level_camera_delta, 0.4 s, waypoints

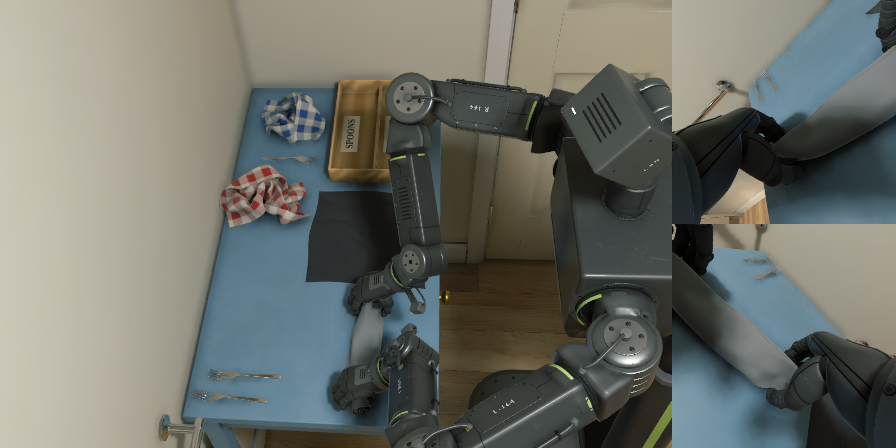R -33 1361 807, -2 100 0, -100 -2 9, 35, tips 13 17 104, 18 65 106, 4 64 105, -11 64 103, -23 65 91. L -62 1361 633, -2 100 0, 100 2 -8, 35, tips 13 -16 104, 18 -64 105, 3 -64 105, -11 -64 102, -24 -66 92. Base. Camera 2154, -6 79 60, 100 8 0

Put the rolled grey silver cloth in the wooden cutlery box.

R501503500500500500469t502523494i499488498m500493499r500494500l500494500 L500502500500500500484t500497500i500505500m500505500r500505500l501504500 B500500500
